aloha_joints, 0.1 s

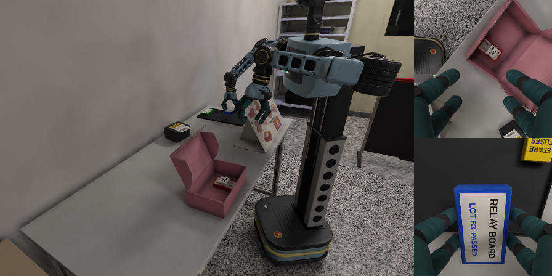R joints 75 88 -108 114 -106 60 62, 345 -402 902, 0 0 -100, -85 52 0, 51, tips 18 -33 131, 19 34 131, -19 34 131, -19 -34 131. L joints 135 82 -123 131 -87 87 54, 395 297 1146, 21 0 -98, 97 11 21, 52, tips 19 34 131, 19 -34 131, -19 -34 131, -19 34 131. Torso joints 809. Base. Camera 611 1073 1501, -6 -88 -48, -99 9 -5
[2.356, 1.430, -2.150, 2.294, -1.521, 1.515, 0.949, 0.47, 0.019, 0.034, 0.131, 0.019, -0.034, 0.131, -0.019, -0.034, 0.131, -0.019, 0.034, 0.131, 1.310, 1.533, -1.886, 1.990, -1.844, 1.052, 1.080, 0.46, 0.018, -0.033, 0.131, 0.019, 0.034, 0.131, -0.019, 0.034, 0.131, -0.019, -0.034, 0.131, 0.809, 0.000, 0.000, 0.000]

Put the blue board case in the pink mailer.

[2.355, 1.427, -2.150, 2.290, -1.521, 1.512, 0.948, 0.47, 0.019, 0.035, 0.131, 0.019, -0.035, 0.131, -0.019, -0.034, 0.131, -0.019, 0.035, 0.131, 1.392, 1.478, -1.783, 2.061, -1.780, 1.235, 0.863, 0.32, 0.018, -0.026, 0.130, 0.019, 0.021, 0.129, -0.019, 0.021, 0.129, -0.019, -0.021, 0.129, 0.809, 0.000, 0.000, 0.000]
